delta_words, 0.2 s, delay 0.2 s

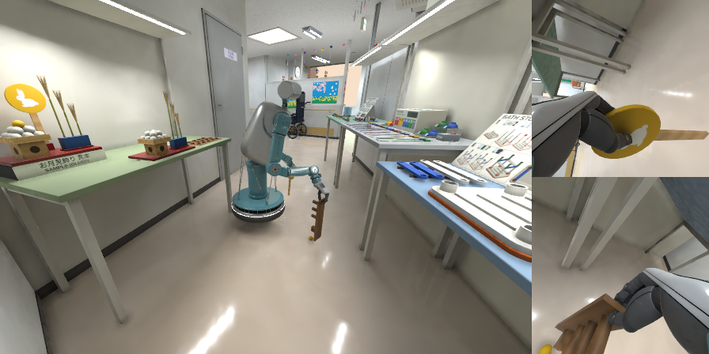R 381 651 1180, -5 100 2, 58 4 -82, 7, tips 14 32 124, 21 53 125, 4 55 125. L 255 699 1896, -23 88 42, -86 2 -50, 4, tips 15 -35 124, 21 -53 126, 4 -54 125. Base. Camera 1036, -1 37 93, 100 1 0

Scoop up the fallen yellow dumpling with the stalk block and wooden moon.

R up 1 tipaway 0 close 7t502517494i499489495m500495498 L right 0 close 4t500485495i499510496m500505498 B506517469
